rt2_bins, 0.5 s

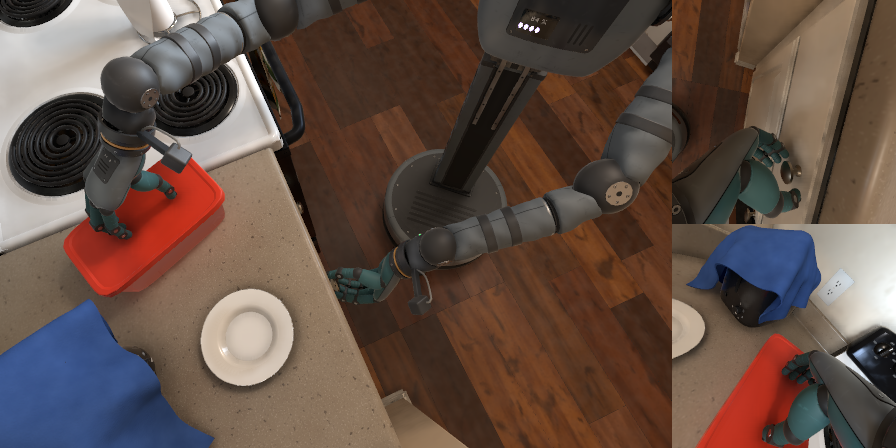R 553 -498 275, 2 0 -100, 91 -41 2, 75, tips 15 2 125, 21 92 126, 4 92 125, -12 93 122, -27 93 108. L 521 -195 78, 26 -94 -22, -30 -30 91, 46, tips 15 -17 124, 21 -77 126, 4 -77 125, -12 -78 122, -27 -80 109. Camera 642 -108 845, -29 -17 -94, -37 93 -5

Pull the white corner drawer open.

0 128 128 125 127 127 130 56 128 128 128 128 128 128 128 128 128 128 128 128 128 128 128 130 126 128 128 128 128 139 128 126 128 128 130 128 128 130 128 128 130 128 128 130 128
